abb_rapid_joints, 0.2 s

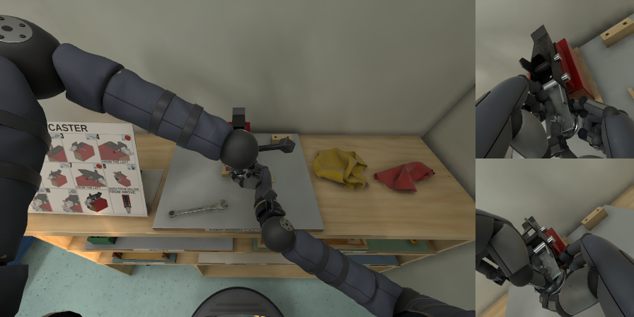R joints 10 26 -56 126 -39 -59 142, 475 -4 145, 61 75 -25, 77 -63 -1, 23, tips 15 20 124, 15 72 126, 6 45 63, -10 43 56, -22 42 51. L joints 109 11 -117 116 59 -78 121, 476 0 161, 5 0 -100, -99 -14 -5, 5, tips 17 -32 107, 18 -62 108, 6 -43 74, -10 -40 66, -21 -39 60. Torso joints 739. Base. Head 0 50. Camera 128 0 606, 64 0 -77, 0 -100 0
T_ROB_R: MoveAbsJ [10.5,26.0,-55.9,125.7,-39.3,-59.3,142.1], vmax, fine, tool0;
T_ROB_R: g_MoveTo 23.3;
T_ROB_R: Set_thumb [14.6,20.0,124.2];
T_ROB_R: Set_index [14.7,71.9,125.5];
T_ROB_R: Set_middle [6.2,44.7,63.0];
T_ROB_R: Set_ring [-9.9,43.2,56.1];
T_ROB_R: Set_little [-21.9,42.0,50.6];
T_ROB_L: MoveAbsJ [108.9,11.4,-117.1,116.3,59.0,-78.0,121.0], vmax, fine, tool0;
T_ROB_L: g_MoveTo 5.1;
T_ROB_L: Set_thumb [17.5,-32.2,106.6];
T_ROB_L: Set_index [18.3,-61.5,107.7];
T_ROB_L: Set_middle [6.5,-43.2,74.3];
T_ROB_L: Set_ring [-10.1,-40.0,66.4];
T_ROB_L: Set_little [-21.3,-39.5,59.6];
Set_torso [738.8];
Set_base [0.0,0.0,0.0];
Set_head [0.0,50.0];

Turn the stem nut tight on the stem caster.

T_ROB_R: MoveAbsJ [10.4,26.0,-56.0,125.6,-39.4,-59.2,142.2], vmax, fine, tool0;
T_ROB_R: g_MoveTo 8.1;
T_ROB_R: Set_thumb [17.9,37.2,120.4];
T_ROB_R: Set_index [17.7,52.6,120.6];
T_ROB_R: Set_middle [6.2,44.8,63.0];
T_ROB_R: Set_ring [-10.0,43.4,56.0];
T_ROB_R: Set_little [-21.6,42.0,50.5];
T_ROB_L: MoveAbsJ [107.4,11.9,-116.3,116.4,57.8,-79.1,120.5], vmax, fine, tool0;
T_ROB_L: g_MoveTo 4.7;
T_ROB_L: Set_thumb [17.5,-32.4,106.6];
T_ROB_L: Set_index [18.3,-61.7,107.8];
T_ROB_L: Set_middle [6.6,-43.4,74.1];
T_ROB_L: Set_ring [-10.1,-40.0,66.5];
T_ROB_L: Set_little [-21.4,-39.5,59.2];
Set_torso [740.4];
Set_head [-0.2,50.0];
